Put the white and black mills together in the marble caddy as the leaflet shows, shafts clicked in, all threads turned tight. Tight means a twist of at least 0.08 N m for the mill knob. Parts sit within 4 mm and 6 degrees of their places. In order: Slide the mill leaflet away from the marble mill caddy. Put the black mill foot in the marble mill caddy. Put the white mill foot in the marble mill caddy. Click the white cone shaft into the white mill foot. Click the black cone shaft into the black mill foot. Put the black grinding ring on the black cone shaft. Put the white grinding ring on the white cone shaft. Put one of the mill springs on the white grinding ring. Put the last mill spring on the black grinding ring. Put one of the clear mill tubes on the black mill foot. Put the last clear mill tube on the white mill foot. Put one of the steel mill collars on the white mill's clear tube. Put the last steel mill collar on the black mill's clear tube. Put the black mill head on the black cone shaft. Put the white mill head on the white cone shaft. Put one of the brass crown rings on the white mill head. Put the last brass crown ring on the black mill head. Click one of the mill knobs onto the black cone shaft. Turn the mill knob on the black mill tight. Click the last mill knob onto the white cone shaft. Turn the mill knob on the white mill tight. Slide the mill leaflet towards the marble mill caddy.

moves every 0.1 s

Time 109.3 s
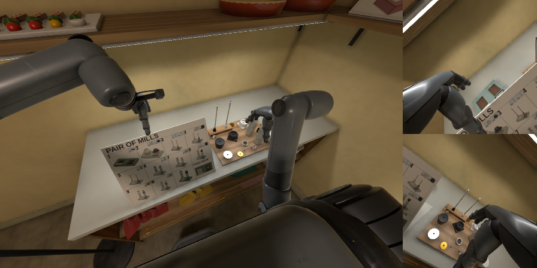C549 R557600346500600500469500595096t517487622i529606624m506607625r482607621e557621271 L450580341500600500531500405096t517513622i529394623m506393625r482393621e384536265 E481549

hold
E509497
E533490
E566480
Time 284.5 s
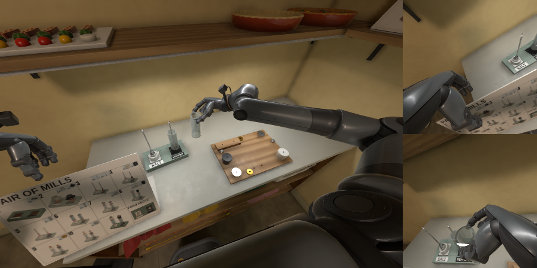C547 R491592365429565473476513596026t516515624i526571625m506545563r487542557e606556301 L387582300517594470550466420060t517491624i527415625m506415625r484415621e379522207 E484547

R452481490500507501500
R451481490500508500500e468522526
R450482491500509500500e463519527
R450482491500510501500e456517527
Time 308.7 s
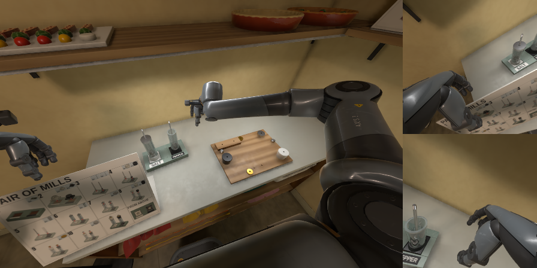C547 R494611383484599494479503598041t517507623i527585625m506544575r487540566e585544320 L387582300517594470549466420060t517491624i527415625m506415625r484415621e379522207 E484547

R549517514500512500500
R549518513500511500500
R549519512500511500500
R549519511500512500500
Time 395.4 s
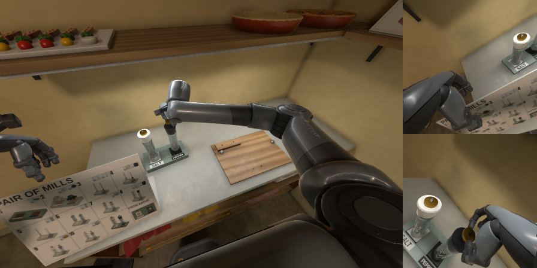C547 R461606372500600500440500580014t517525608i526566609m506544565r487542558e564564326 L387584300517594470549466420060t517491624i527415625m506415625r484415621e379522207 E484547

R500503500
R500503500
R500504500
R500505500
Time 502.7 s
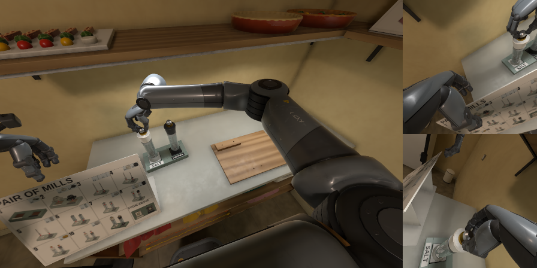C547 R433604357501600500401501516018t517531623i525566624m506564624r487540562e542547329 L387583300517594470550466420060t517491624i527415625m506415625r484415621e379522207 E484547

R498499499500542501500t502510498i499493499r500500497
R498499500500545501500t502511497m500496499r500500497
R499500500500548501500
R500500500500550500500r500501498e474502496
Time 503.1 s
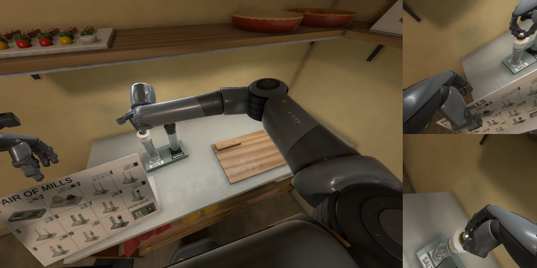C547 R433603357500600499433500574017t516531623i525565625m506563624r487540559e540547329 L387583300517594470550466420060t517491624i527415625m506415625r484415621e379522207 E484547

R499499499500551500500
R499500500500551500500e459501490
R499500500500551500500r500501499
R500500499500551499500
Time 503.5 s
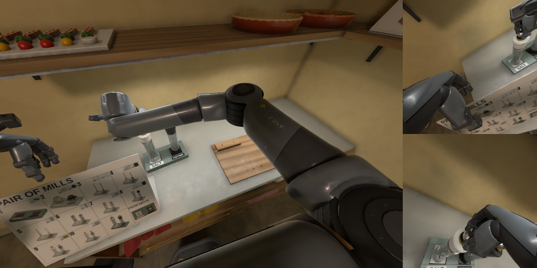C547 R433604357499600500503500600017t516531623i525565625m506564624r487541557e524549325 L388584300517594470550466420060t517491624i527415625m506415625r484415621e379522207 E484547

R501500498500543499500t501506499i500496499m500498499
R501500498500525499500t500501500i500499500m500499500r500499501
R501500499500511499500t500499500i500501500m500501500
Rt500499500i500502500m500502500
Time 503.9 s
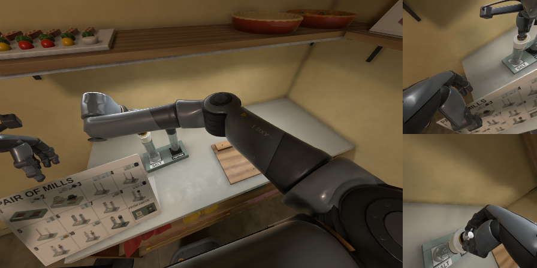C547 R433604357500600500545500589019t516529624i525566625m506564624r487541558e512551319 L388584300517594470549466420060t517491624i527415625m506415625r484415621e379522207 E484547

Rt501498500i500503500m500502500
Rt501498500i500503500m500503500
Rt500495500i500504500m500505500r500500503
Rr500499505
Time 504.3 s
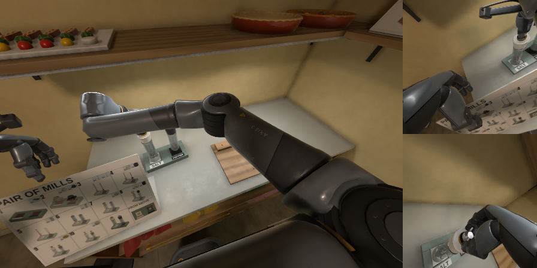C547 R433604357500600500545500589025t517527624i526569625m506567624r487541558e511551319 L387584300517594470549466420060t517491624i527415625m506415625r484415621e379522207 E484547

Rt500497500i500501500r500499506
R500499500500498500500r500500505
R500499501500481500500e518493511
R500500501499461500500r500500502 Le500502500
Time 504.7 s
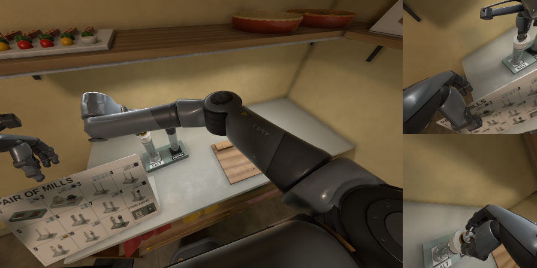C547 R432603357500600500534499594031t517524624i526571625m506570624r487540565e515549321 L388583300517594470549466420060t517491624i527415625m506415625r484415621e379522207 E484547

R502500501499452500500
R502499500500450501500
R502501500500449500500
R501500500500449500500
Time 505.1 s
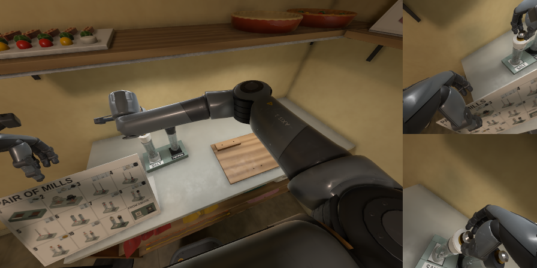C547 R432603357501600500461500592031t517523624i526571625m506570624r487540566e533548328 L387583300517594470550466420060t517491624i527415625m506415625r484415621e378522207 E484547

R500500500499449500500e532496505
R500500500499450500500
R500499501500453501500e511492501 Le500501500
R500499501500457501500
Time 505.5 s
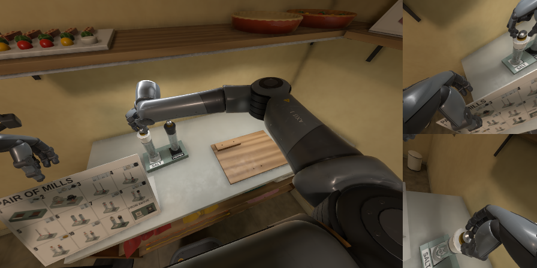C547 R433604357501600500409501542031t517523624i526571625m506570624r487540566e543546329 L387584300517594470549466420060t517491624i527415625m506415625r484415621e379522207 E484547

R500498501500459501500
R499500500499460500500
R499500500500461500500t500503500i500496499m500498500
R500500499500473500500t500505500i499493499m500493500
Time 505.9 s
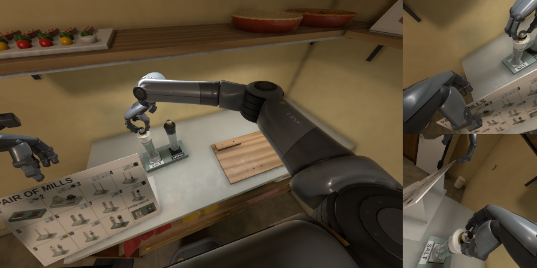C547 R433603357500600500401500490031t517524624i526571625m506570624r487540566e537549329 L387583300517594470550466420060t517491624i527415625m506415625r484415621e379522207 E484547

R500500500500488500500t500505500m500490500
R501500500t500504500i500496500m500495500
R501500499500498500500t500501500i500501500
R501500500500498500500t501505499i500499500
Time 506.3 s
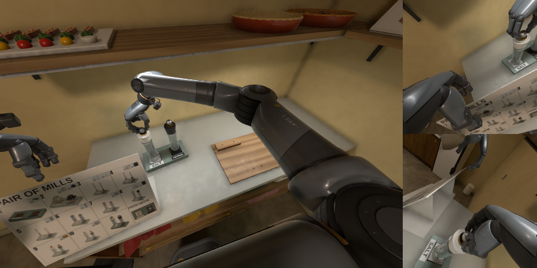C547 R433603357500600500404500471020t516527624i525565625m506563625r487540566e534551328 L387583300517594470550466420060t517491624i527415625m506415625r484415621e379522207 E484547

R500500500500500500500t501509498i500496499m500497499r500500498
R500500501500515500500t501511497i500494499m500495498r500500497
R500500501500533500500r500500497
R501499499500541500500t501511497i499493498m500495498r500500497
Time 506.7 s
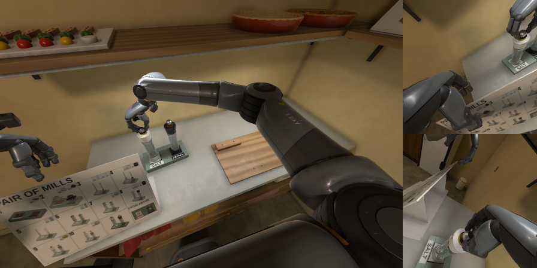C547 R433603357501600500400501494017t516530623i525565625m506562624r487540564e540548329 L388583300517594470549465420060t517491624i527415625m506415625r484415621e379522207 E484547

R501499499500541500500r500500497e515494502 Le500500501
R499500499500542501500r500500497
R498500500500544501500t502511497m500495498r500500497
R499499500500546501500
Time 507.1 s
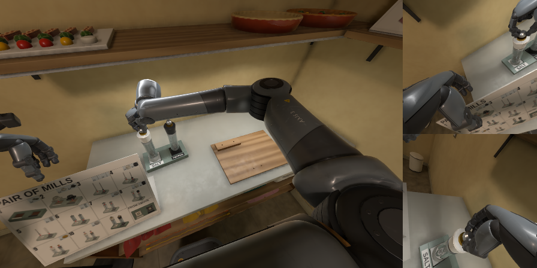C547 R433604357501600499416501555017t516530623i525565624m506562624r487540560e542547329 L387583300517594470549466420060t517491624i527415625m506415625r484415621e379522207 E484547

R500499500500548500500r500501498
R499499499500549500500e468502495
R499499500500550500500
R499499500500550500500r500501499e459502488
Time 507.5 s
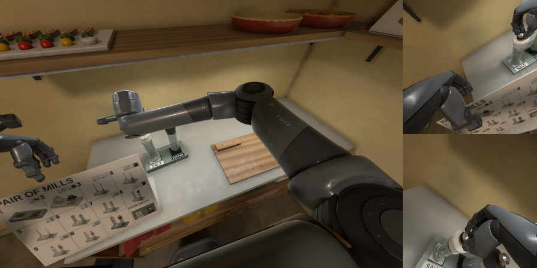C547 R433604357500600499475501597017t516530623i525565624m506562624r487541558e531549327 L387584300517594470550466420060t517491624i527415625m506415625r484415621e379522207 E484547

R499499499500550500500
R500500499500546499500t502508498i500495499m500497499
R500500498500529499500t500502500i500499500m500499500
R500499499500512499500t500499500i500501500m500501500r500499501
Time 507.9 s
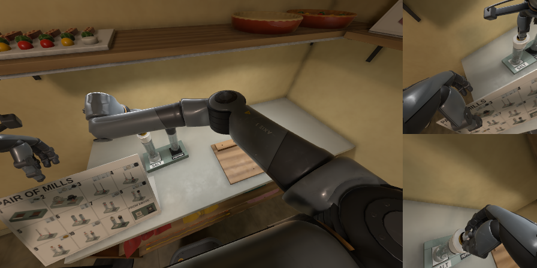C547 R433604357500600500536500593018t516529623i525565625m506562624r487542557e515551321 L388584300517594470549466420060t517491624i527415625m506415625r484415621e379522207 E484547

R501500500500504500500t500499500i500501500m500501500
R502500500500498500500t500498500i500502500m500502500e501495502
R501500500500479500500t500498500i500503500m500503500
R500499501500460500500t500496500i500505500m500507500r500500502
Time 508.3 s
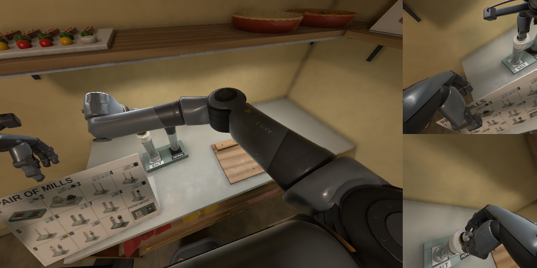C547 R432603357500600500526500596023t516527624i525567625m506565625r487541558e517549322 L388583300517594470549466420060t517491624i527415625m506415625r484415621e379522207 E484547

R501500500500452499500t501496500i500503500m500507500r500499505
R501500500500451500500r500499506e541495514
R501500500499451500500m500501500r500500505
R501500500499451500500r500500503
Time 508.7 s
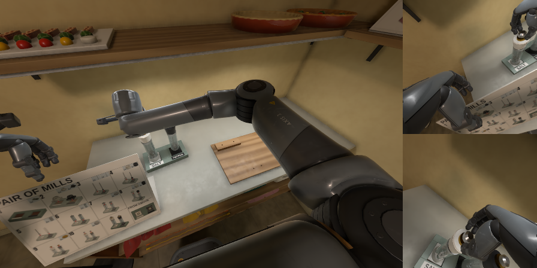C547 R432603357500600500463500593031t517523624i526570625m506571625r487540564e535548328 L387583300517594470549466420060t517491624i527415625m506415625r484415621e379522207 E484547

R500500501500450500500r500500502e527496505
R500500501500451500500
R500499501500456500500e508492501
R500499501499459501500r500500501
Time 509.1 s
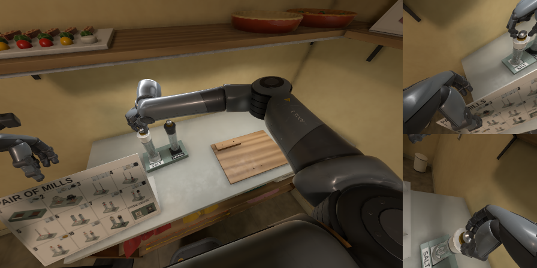C547 R433604357501600500407501537031t517523624i526570625m506571625r487540566e543546329 L387583300517594470550466420060t517491624i527415625m506415625r484415621e379522207 E484547

R499499501499460501500
R499500500500460500500
R500500500500464500500t500504500i500496500m500496500
R500501499500476500500t500510500i499490500m500491500
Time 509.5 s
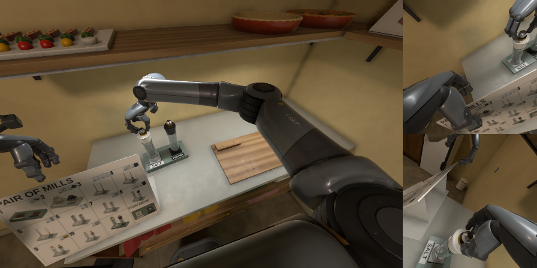C547 R433604357500600500402500480029t517524624i526570625m506570625r487540567e537550328 L388584300517594470549466420060t517491624i527415625m506415625r484415621e379522207 E484547

R500500499500488500500t500503500i500498500m500499500
Rt501506499i500497499m500498499r500501498
Rt501510497i500496498m500498498r500500497
Rt501511497m500496499r500500497
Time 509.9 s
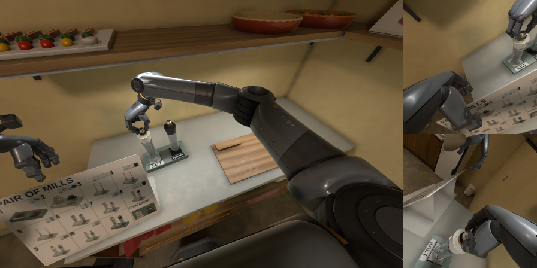C547 R433604357500600500405500469019t517529623i525565624m506565624r487540565e534551328 L387584300517594470550466420060t517491624i527415625m506415625r484415621e379522207 E484547

R500500500t501510497i500494498m500496499r500500497
Ri499493498r500500497
R500499500500505500500r500500497
R500499500500521500500r500500497
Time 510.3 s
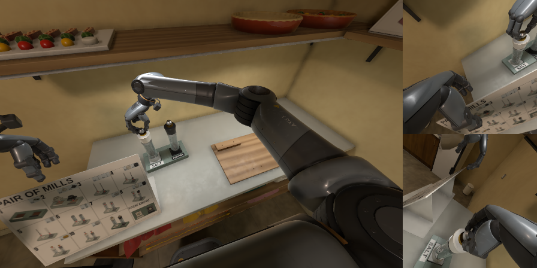C547 R433604357500600500403500477017t516530623i525565624m506563623r487540561e535551328 L388584300517594470549466420060t517491624i527415625m506415625r484415621e379522207 E484547

R501499501501535500500r500500497
R501499500500540500500e521489503 Le501500500
R500499499500541501500r500501498
R499499499500542501500e504500501
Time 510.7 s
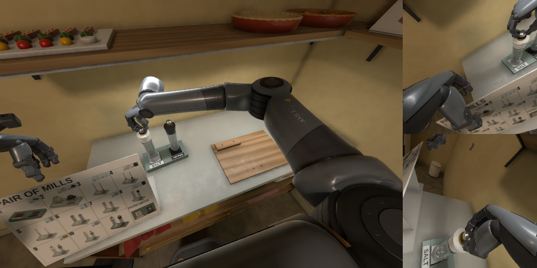C547 R433604357501600500407501536017t516530623i525565624m506563623r487541558e543546329 L387583300517594470550466420060t517491624i527415625m506415625r484415621e379521207 E484547

R499499499500545501500
R499499499500548500500m500497499r500501499
R499499500500549500500e474500497
R499499500500550501500
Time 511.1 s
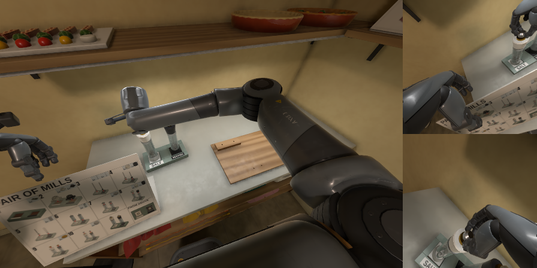C547 R433603357500600499454501589017t516530623i525565624m506563623r487542557e537546329 L387582300517594470549466420060t517491624i527415625m506415625r484415621e379521207 E484547

R499499500500551500500
R499499500500551500500e454502487
R500499499500551500500
R501499499500545499500t502506499i500496499m500498499
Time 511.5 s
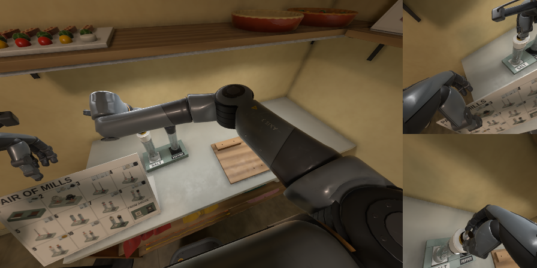C547 R433603357499600500519500598017t516530623i525565624m506563623r487542557e520548323 L387582300517594470550466420060t517491624i527415625m506415625r484415621e379521207 E484547

R501499498500527499500t500501500i500499500m500499500
R501499499500511499500t500499500i500501500m500501500
R502500500499505500500t500499500i500502500m500502500
R501500500499497500500t500499500i500502500m500502500
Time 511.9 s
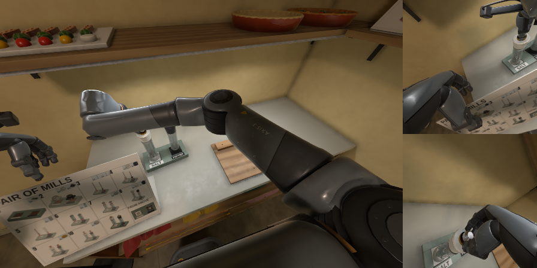C547 R433602357500600500544500590021t516528623i525566624m506564624r487542557e512550320 L388582300517594470549466420060t517491624i527415625m506415625r484415621e379521207 E484547

R500500500500476500500t500498500i500503500m500503500e523495512
R500500500500458500500t500497500i500502500m500503500
R501500500500451499500e545493518
R502501500500449499500m500502500r500499502
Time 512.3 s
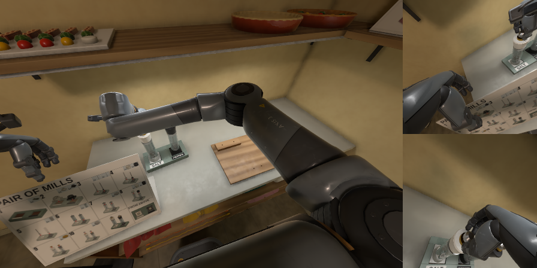C547 R432603357501600500483500599027t515525623i526569624m506568624r487542557e525548326 L388583300517594470549465420060t517491624i527415625m506415625r484415621e379521207 E484547

R501500501500449500500t501498500i500501500m500502501r500499505e541497511
R501500501499449500500m500502501r500499505
R501500500499449500500r500499506
R500500500500451501500i500501500m500501500r500499505e520494503
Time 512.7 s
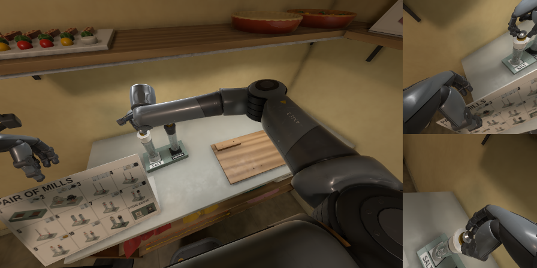C547 R433604357501600500420501559029t516524623i526570624m506570624r487540564e541548329 L387584300517594470549466420060t517491624i527415625m506415625r484415621e379521207 E484547

R500499501500454501500
R500499501500458500500r500500502
R500499501500460500500
R499500500499460500500
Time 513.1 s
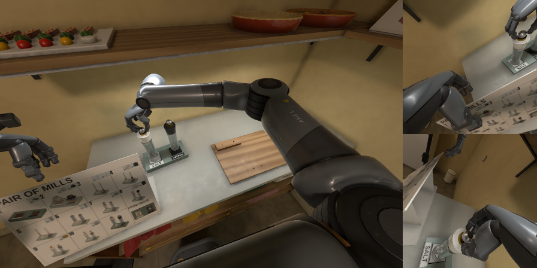C547 R433603357501600500400501500030t516524623i526571624m506570624r487540566e541547329 L387583300517594470550466420060t517491624i527415625m506415625r484415621e379521207 E484547

R500500499499464500500t500503500i500497500m500497500
R500500499500478500500t500509500i499491500m500491500
R500500500500492500500t501501500i500500501m500499500
R501500500500497500500t501504499i500499499m500499499r500500499
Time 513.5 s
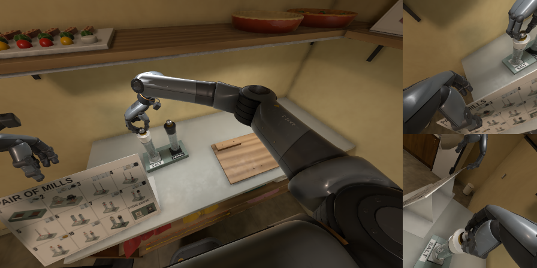C547 R433603357500600500404500472021t516528624i525566625m506565624r487540566e535551328 L388583300517594470549466420060t517491624i527415625m506415625r484415621e379521207 E484547

R501500500501498500500t501507498i500499499m500499499r500500497
R500500500500498500500t501509498i500496499m500497499
R500500500500503500500t501506499i500498500r500500497
R500499500500520500500t501506499i500496499m500497499r500500497
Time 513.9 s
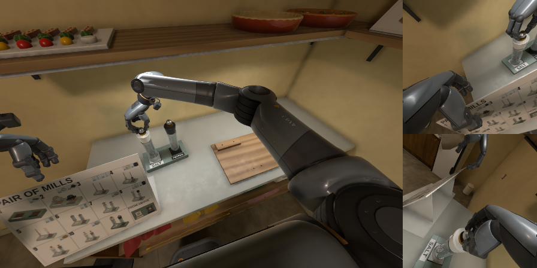C547 R433604357500600500403500476019t517531623i525567624m506564624r487540563e535551328 L388583300517594470549466420060t517491624i527415625m506415625r484415621e379521207 E484547

R500499500500536500500i500495499r500500497
R501499499500541500500t501507498r500500497
R500499499500540501500t501509498i500495499r500500497e512494502
R499500499500542501500
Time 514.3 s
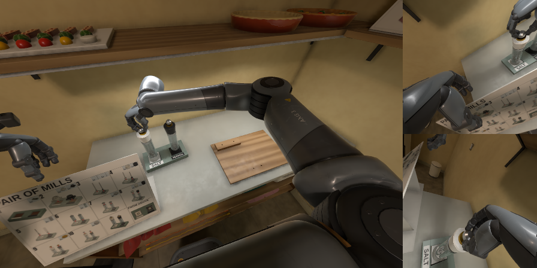C547 R433603357501600500407501536018t517531623i525566624m506564623r487540559e542546330 L387583300517594470549466420060t517491624i527415625m506415625r484415621e379521207 E484547

R499500500500545500500i500494499m500497500r500501498
R498499500500548500500t501509498
R498499499500549501500m500496499r500501499
R499500499500550501500t502511497i499493498r500501499e469501494
